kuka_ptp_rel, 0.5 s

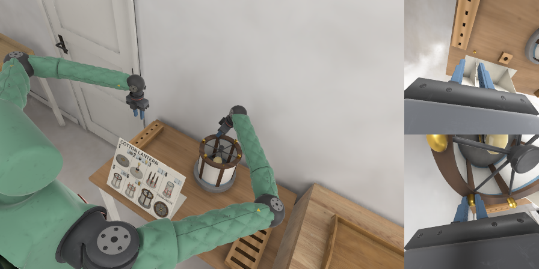R joints 72 40 -73 84 91 -80 133, 900 -192 1020, 1 35 -94, -100 4 0, 17. L joints 95 51 -98 115 -90 85 67, 702 215 1082, 0 0 -100, 5 -100 0, 30. Torso joints 768. Base. Camera 2 -463 1981, 63 26 -73, 49 -86 11

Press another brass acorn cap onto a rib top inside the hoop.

R: PTP_REL {A1 -0.02, A2 -0.17, A3 0.44, A4 -0.46, A5 0.14, A6 -0.07, A7 -0.40}
R: GRIP(0.2)
L: PTP_REL {A1 -0.07, A2 -0.13, A3 -0.02, A4 -0.30, A5 0.05, A6 -0.01, A7 -0.18}
